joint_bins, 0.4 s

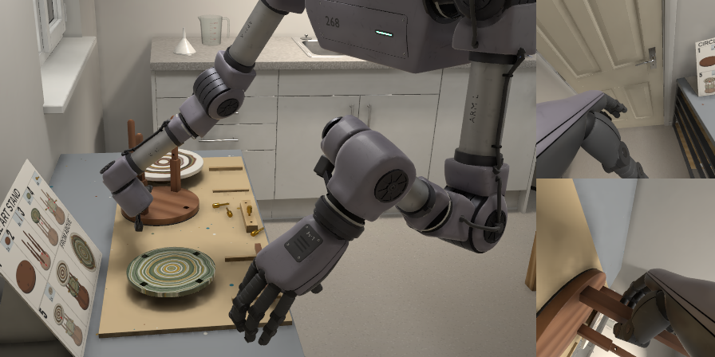R joints 6 30 40 135 78 -137, 163 -677 914, -85 -47 -25, 49 -87 -3, 28, tips 15 25 124, 22 69 125, 5 68 125, -12 42 57, -28 40 52. L joints 0 6 129 21 -97 8, 421 223 1147, -13 -25 -96, -99 13 10, 96, tips 15 12 123, 26 -105 124, 5 -106 125, -16 -106 122, -40 -102 103. Torso joints 784. Base. Camera 880 775 1629, -57 -72 -39, -79 61 3

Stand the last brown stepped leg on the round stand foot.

124 129 149 132 141 116 81 128 130 128 128 126 129 128 126 129 128 128 132 128 127 131 128 128 128 128 128 128 255 128 128 128 128 128 128 128 128 128 128 128 128 128 128 128 128 128 128 128
